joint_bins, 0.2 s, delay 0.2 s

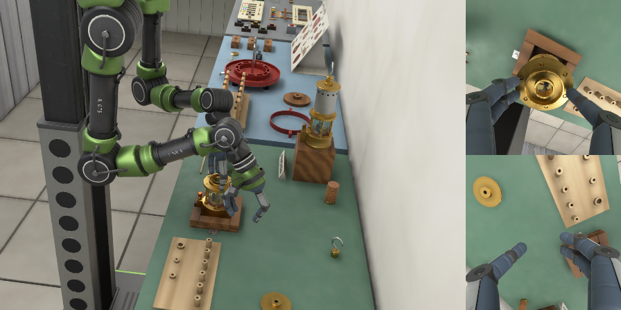R joints -2 -13 130 -16 -79 -158, 423 -236 1021, 0 0 -100, -93 37 0, 49, tips 0 -34 145, 12 32 147, -12 32 147. L joints -42 -10 122 18 -76 153, 332 -49 996, 1 1 -100, 33 -94 0, 68, tips 0 43 145, 12 -43 147, -12 -42 147. Torso joints 759. Base. Camera 420 -1333 1901, -3 84 -54, 99 9 8

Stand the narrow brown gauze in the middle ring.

128 128 128 128 128 128 99 128 128 128 128 128 128 128 128 128 128 130 131 128 124 129 160 128 128 128 128 128 128 128 128 128 128 128 128 128
